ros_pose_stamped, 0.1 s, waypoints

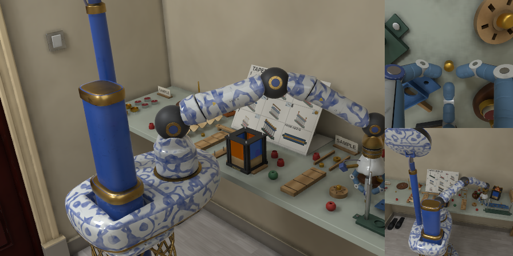R 499 -431 30, 1 0 -100, 90 43 1, 24, tips 0 -20 133, 17 10 132, -17 10 133. Base. Camera -680 -1077 891, 55 72 -42, 77 -63 -8
pose: {position: {x: 0.4994, y: -0.4314, z: 0.0303}, orientation: {x: 0.532, y: 0.847, z: 0.003, w: 0.004}}
gripper: {position: 0.0238}
thumb: {thumb_x: 0.0000, thumb_y: -0.0199, thumb_z: 0.1327}
index: {index_x: 0.0172, index_y: 0.0101, index_z: 0.1324}
middle: {middle_x: -0.0172, middle_y: 0.0100, middle_z: 0.1327}
base: {forward: 0.0000, left: 0.0000, turn_left: 0.000}

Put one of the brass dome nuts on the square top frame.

pose: {position: {x: 0.4993, y: -0.4317, z: 0.0257}, orientation: {x: 0.532, y: 0.847, z: 0.003, w: 0.007}}
gripper: {position: 0.0242}
thumb: {thumb_x: 0.0000, thumb_y: -0.0203, thumb_z: 0.1320}
index: {index_x: 0.0178, index_y: 0.0097, index_z: 0.1321}
middle: {middle_x: -0.0174, middle_y: 0.0095, middle_z: 0.1322}
base: {forward: 0.0001, left: 0.0002, turn_left: 0.000}
